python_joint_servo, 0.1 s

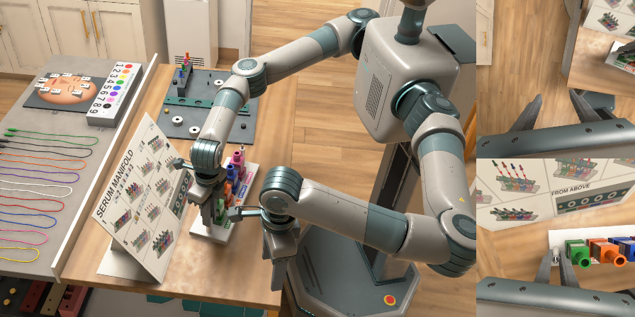R joints 83 -15 -89 50 -97 87 -74, 650 196 81, 0 1 -100, -66 -75 0, 18. L joints 104 70 -89 96 -84 104 -154, 554 520 277, 0 0 -100, 0 -100 0, 71. Torso joints 758. Base. Camera 754 1086 1181, -15 -71 -69, -98 19 2
right.servo_j([1.440, -0.254, -1.551, 0.873, -1.698, 1.519, -1.289])
right.gripper.move(0.018)
left.servo_j([1.813, 1.224, -1.550, 1.667, -1.465, 1.807, -2.685])
left.gripper.move(0.071)
torso.move(0.758)
base.move(0.000, 0.000, 0.000)

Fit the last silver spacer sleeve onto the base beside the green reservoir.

right.servo_j([1.440, -0.256, -1.551, 0.869, -1.697, 1.519, -1.291])
right.gripper.move(0.014)
